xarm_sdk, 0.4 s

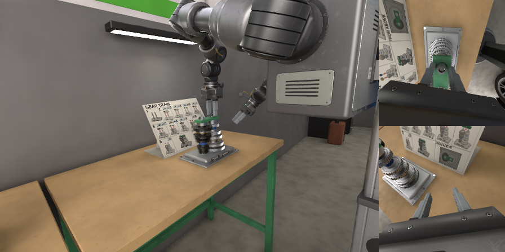R 568 -226 133, 43 57 -71, 80 -60 0, 51. L 532 -8 211, 0 0 -100, -100 4 0, 34. Base. Camera -150 630 358, 79 -57 -22, -60 -80 -6
right.set_servo_cartesian([568.5, -225.6, 133.2, 179.6, -45.1, 53.4])
right.set_gripper_position(392)
left.set_servo_cartesian([532.3, -7.5, 211.0, 180.0, -0.3, -92.3])
left.set_gripper_position(263)
base.move(0.0, 0.0, 0.0)

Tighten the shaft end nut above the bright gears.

right.set_servo_cartesian([568.5, -225.5, 133.2, 179.6, -45.1, 53.4])
left.set_servo_cartesian([531.6, -7.4, 210.4, 179.8, -0.1, -36.5])
base.move(0.1, 0.1, 0.0)
